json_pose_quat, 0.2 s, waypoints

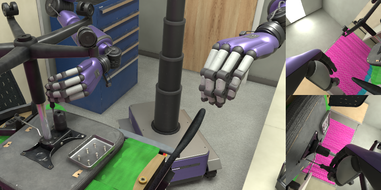R 440 -719 906, -2 -98 -21, 99 -5 10, 26, tips 26 55 217, 37 106 219, 7 109 219, -22 104 212, -48 107 191. L 952 -256 1122, 31 -46 -83, -19 83 -53, 30, tips 26 -54 218, 37 -110 219, 7 -110 219, -22 -111 213, -48 -115 191. Camera 1647 -705 1605, -81 26 -52, 29 96 2
{"right": {"position": [0.440, -0.719, 0.906], "rotation": [0.461, 0.583, 0.515, -0.427], "gripper": 0.026, "thumb": [0.026, 0.055, 0.217], "index": [0.037, 0.106, 0.219], "middle": [0.007, 0.109, 0.219], "ring": [-0.022, 0.104, 0.212], "little": [-0.048, 0.107, 0.191]}, "left": {"position": [0.952, -0.256, 1.122], "rotation": [0.128, -0.137, 0.948, -0.259], "gripper": 0.030, "thumb": [0.026, -0.054, 0.218], "index": [0.037, -0.110, 0.219], "middle": [0.007, -0.110, 0.219], "ring": [-0.022, -0.111, 0.213], "little": [-0.048, -0.115, 0.191]}}

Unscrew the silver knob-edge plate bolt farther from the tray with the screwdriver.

{"right": {"position": [0.438, -0.720, 0.904], "rotation": [0.483, 0.555, 0.545, -0.402], "gripper": 0.012, "thumb": [0.028, 0.081, 0.209], "index": [0.036, 0.086, 0.212], "middle": [0.007, 0.105, 0.218], "ring": [-0.022, 0.101, 0.211]}, "left": {"position": [0.952, -0.256, 1.123], "index": [0.036, -0.110, 0.220]}}
